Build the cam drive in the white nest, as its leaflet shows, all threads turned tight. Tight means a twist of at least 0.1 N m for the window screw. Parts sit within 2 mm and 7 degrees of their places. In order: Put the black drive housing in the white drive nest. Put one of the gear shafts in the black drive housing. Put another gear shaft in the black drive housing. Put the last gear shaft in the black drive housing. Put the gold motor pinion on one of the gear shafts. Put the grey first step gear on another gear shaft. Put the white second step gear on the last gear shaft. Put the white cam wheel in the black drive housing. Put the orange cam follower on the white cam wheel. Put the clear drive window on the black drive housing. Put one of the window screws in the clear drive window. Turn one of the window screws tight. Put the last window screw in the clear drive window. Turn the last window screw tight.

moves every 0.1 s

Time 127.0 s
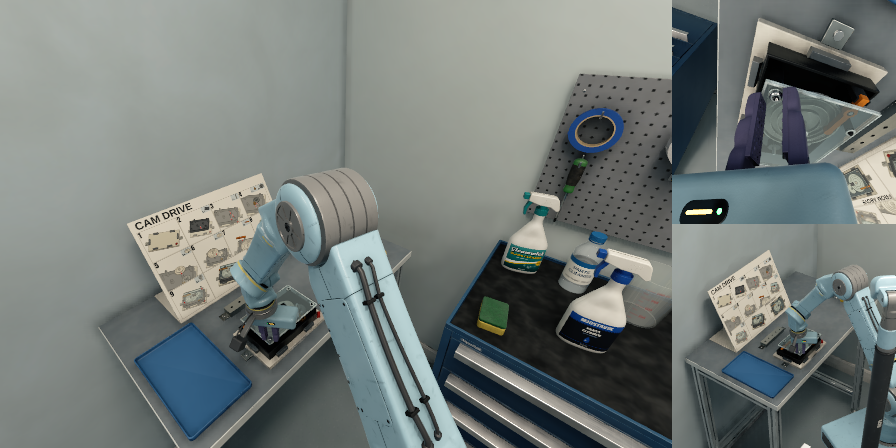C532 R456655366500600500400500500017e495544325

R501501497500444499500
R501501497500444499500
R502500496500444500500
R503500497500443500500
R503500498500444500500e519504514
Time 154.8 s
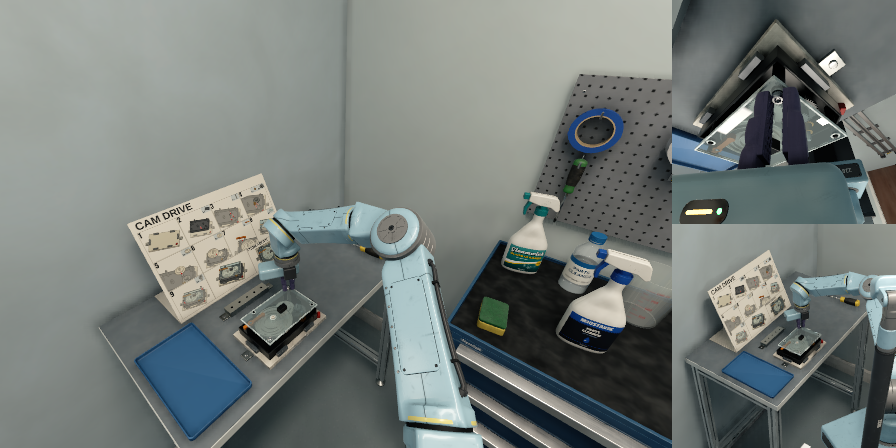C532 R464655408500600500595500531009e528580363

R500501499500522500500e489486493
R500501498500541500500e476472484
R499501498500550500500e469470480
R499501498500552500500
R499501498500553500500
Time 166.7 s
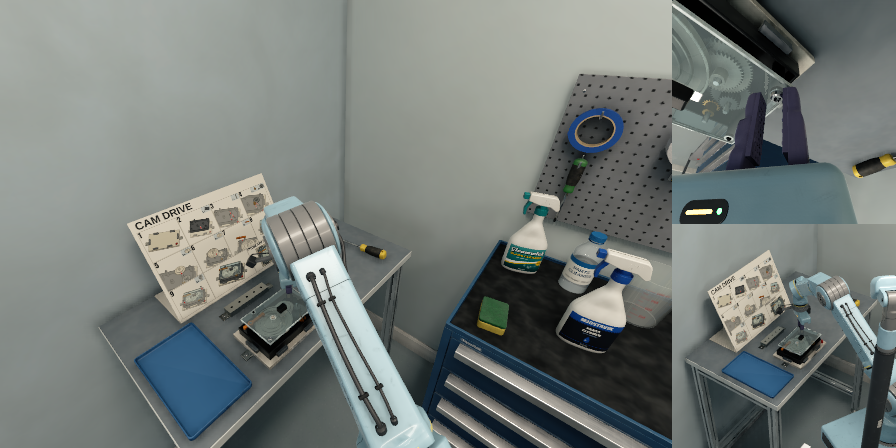C532 R463655409501600500464500593016e486564342

R497501498500442500500
R498501497500443500500
R499501497500443500500
R499501498500443500500
R500501497500443500500
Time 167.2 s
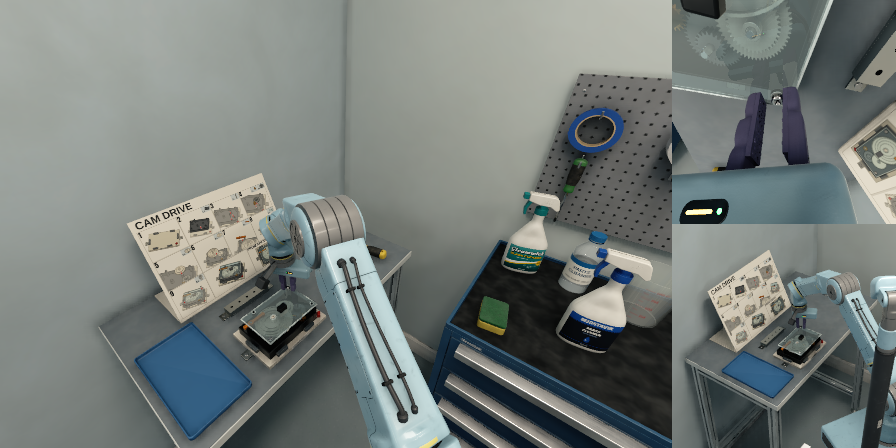C532 R462655408501600500401501511016e495563345

R500501496500443500500
R501501496500442500500
R501501497500443500500
R503501498500444500500
R504501498500445500500
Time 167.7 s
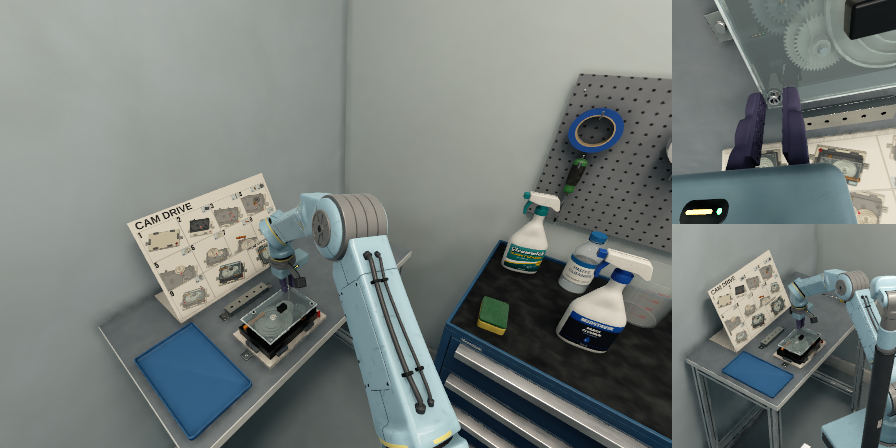C532 R462655406500600500444500417016e503563348

R504501499500445500500
R503501499500445500500
R504501500500446500500
R504501501500448500500
R504501502500448500500
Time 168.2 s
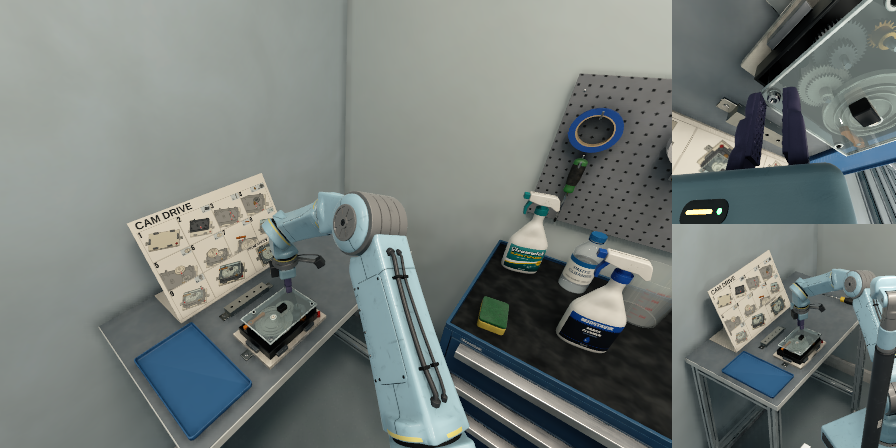C532 R464655406500600500541500409016e511564352

R503501502500448500500e515508509
R503501502500448500500
R502501503500448500500
R501501503500448500500e515513511
R501501504500447500500e526523517
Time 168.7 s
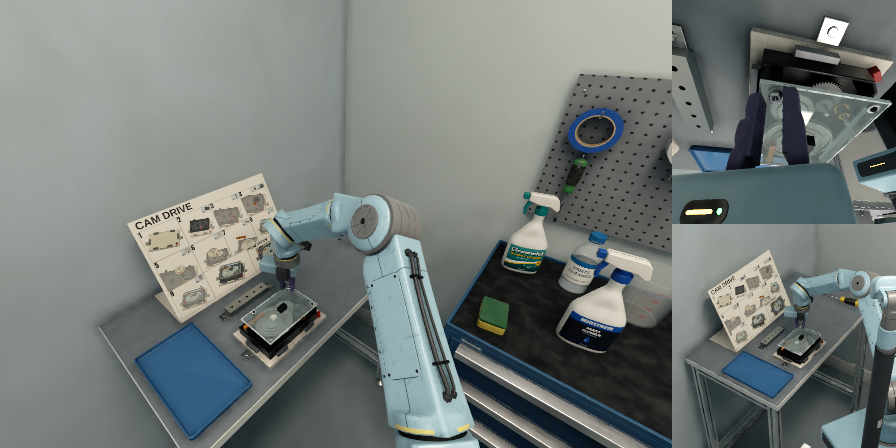C532 R465655407500600500599500484016e519569356

R501501504500450500500e528529519
R501501503500471500500e517520512
hold
hold
hold
R498501499
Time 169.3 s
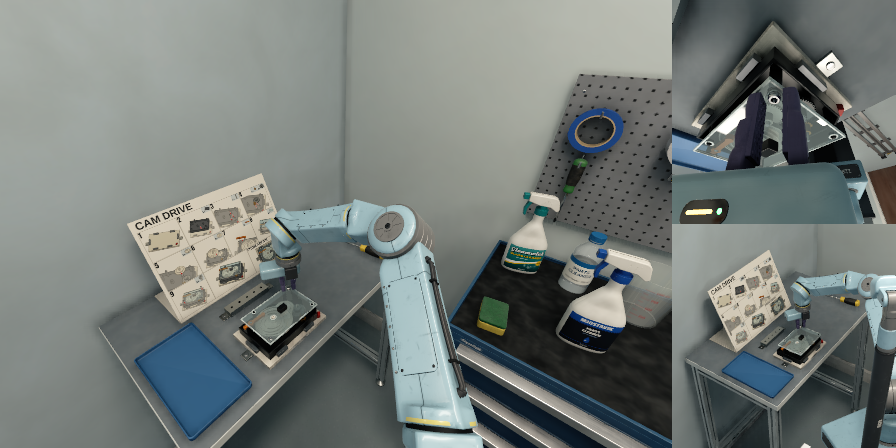C532 R465655408500600500595500531016e527577361

R497501499500500500483
hold
hold
hold
R501501500500504500500
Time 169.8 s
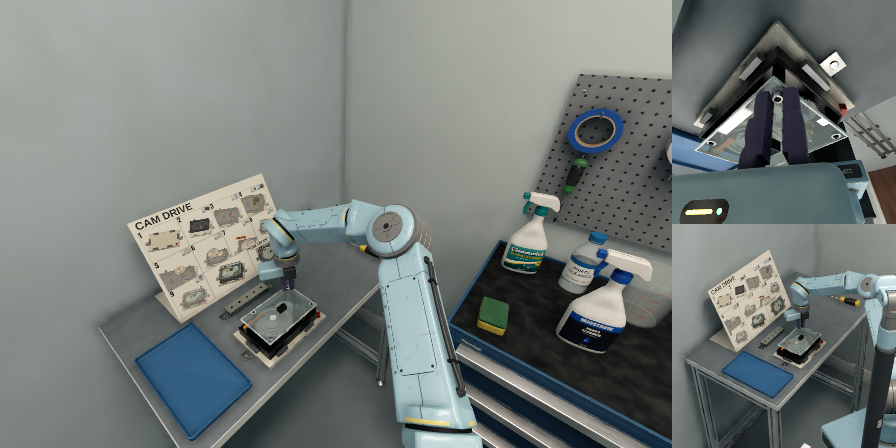C532 R464655408500600500595500531009e526577361

R500501499499523500500e487486492
R500501498499543500500e472473483
R499501498500552499500e472476483
R499501498500554499500
R499501498501552500500
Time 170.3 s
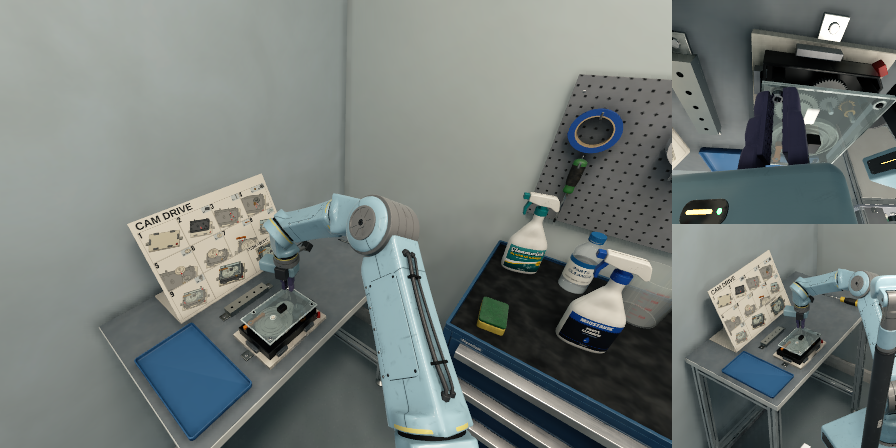C532 R464655407500600499591499459009e516568356

R499501498501553500500
R499501499500552499500
R499501499499552499500
R498501499500552500500
R498501499500553500500
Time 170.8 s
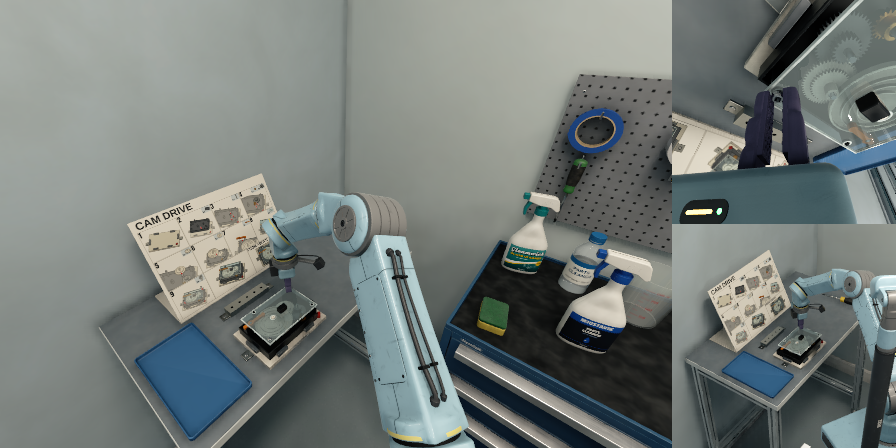C532 R463655407500600500515500401009e510564352

R498501499499554499500
R498501500499556499500
R499501500500555500500
R499501500500555500500
R499501500499558499500
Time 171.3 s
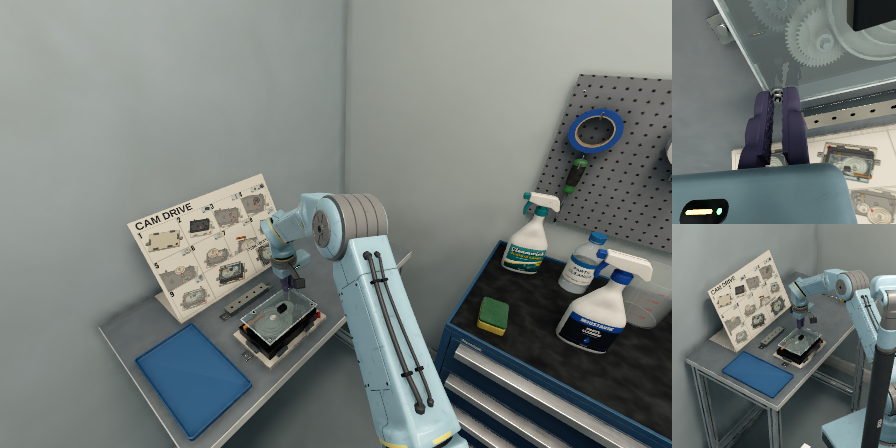C532 R462655407500600501423500436009e501563348

R499501500499558499500
R500501500499558500500
R500501501499558500500
R501501500499558500500
R501501500499557500500
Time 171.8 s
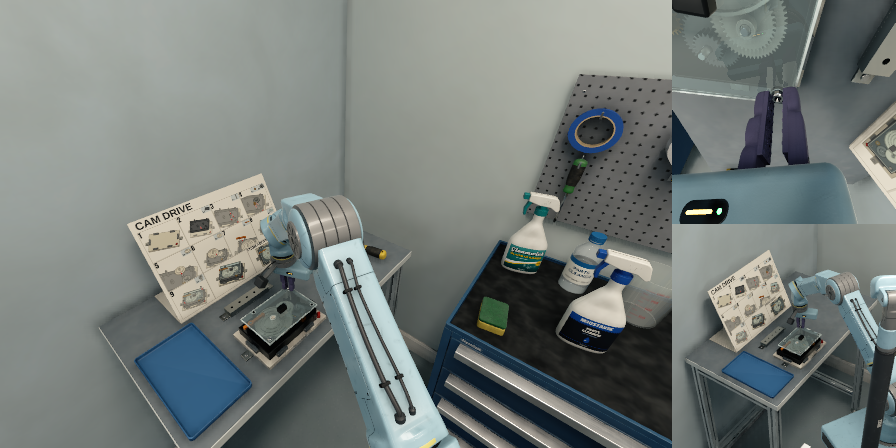C532 R462655409500600501408500540009e492563344

R501501500499557500500
R501501500499558500500
R501501499499557500500e487503494
R501501499499557500500
R502501498499557500500
